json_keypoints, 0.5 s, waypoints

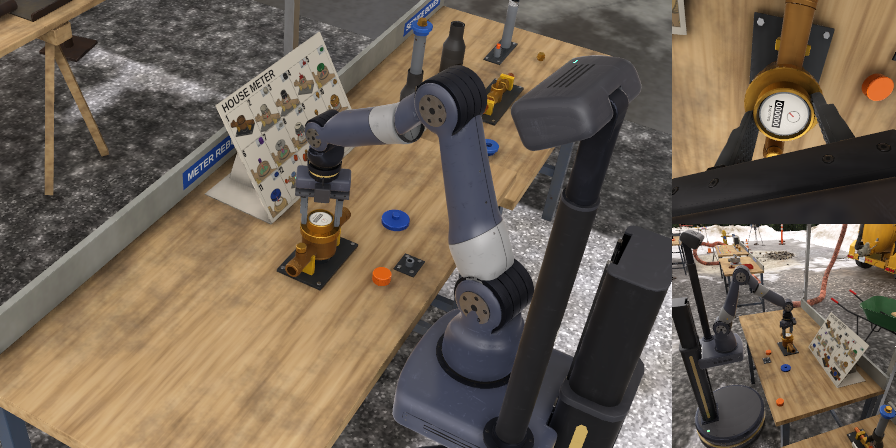R 480 -105 116, 1 0 -100, -89 -46 -1, 58. Base. Camera -198 1167 1314, 34 -68 -64, -87 -49 6
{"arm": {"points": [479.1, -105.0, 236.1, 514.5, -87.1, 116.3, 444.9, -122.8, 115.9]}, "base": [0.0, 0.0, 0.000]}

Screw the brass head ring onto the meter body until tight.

{"arm": {"points": [479.4, -104.7, 236.5, 507.4, -125.4, 116.7, 451.9, -85.3, 116.4]}, "base": [-0.1, 0.2, 0.000]}
